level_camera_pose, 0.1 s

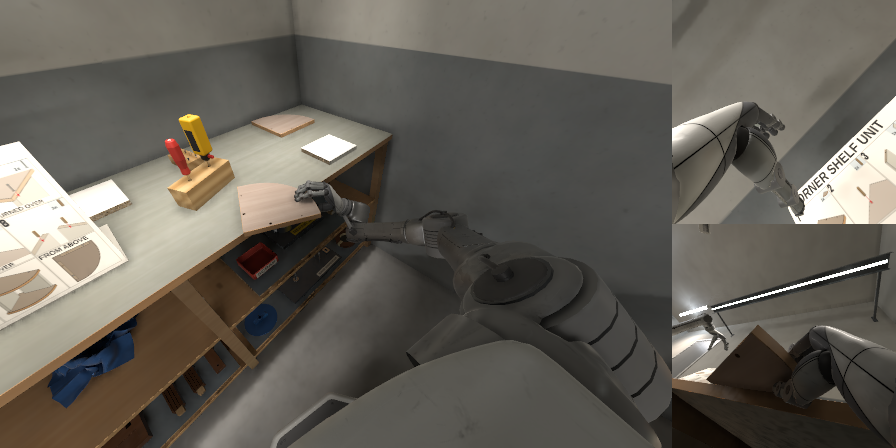R -113 470 559, -98 0 -21, 0 -100 -1, 12, tips 16 38 134, 24 65 135, 7 66 135, -11 66 131. L -736 121 145, -64 65 40, 39 73 -56, 104, tips 9 10 133, 25 -112 135, 7 -113 135, -11 -113 131. Base. Head -33 45. Camera 478, 0 71 70, 100 0 0
R472618390402500479500400499012t500500500i500500500m500500500r500500500 L316530286436565540539573444104t500500500i500500500m500500500r500500500 B500500500 E500500

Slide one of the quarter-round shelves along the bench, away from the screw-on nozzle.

R472617389402500482500400499000t504536482i498479491m499489495r500494498
